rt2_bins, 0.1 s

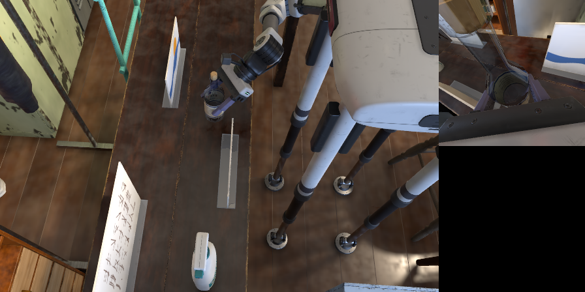R 26 456 108, -43 68 -59, 85 53 -1, 60. Camera -595 391 1048, 46 3 -89, 7 -100 0

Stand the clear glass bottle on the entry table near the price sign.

0 130 126 121 128 128 128 139
